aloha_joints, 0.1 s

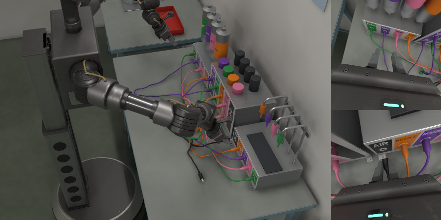R joints 86 38 -121 93 -34 -32 -43, 641 -296 60, 56 1 -83, 1 -100 0, 15. L joints 111 45 -124 128 -59 -33 -13, 538 299 219, 57 0 -82, 0 -100 0, 34. Torso joints 787. Base. Camera 111 -1380 1420, 16 69 -70, 97 -23 -1
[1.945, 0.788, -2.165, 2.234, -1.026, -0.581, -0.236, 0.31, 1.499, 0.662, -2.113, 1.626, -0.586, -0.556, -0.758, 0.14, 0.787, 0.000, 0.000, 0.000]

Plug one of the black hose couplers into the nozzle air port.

[1.945, 0.788, -2.165, 2.234, -1.026, -0.581, -0.235, 0.31, 1.495, 0.662, -2.114, 1.624, -0.580, -0.556, -0.760, 0.00, 0.787, 0.000, 0.000, 0.000]
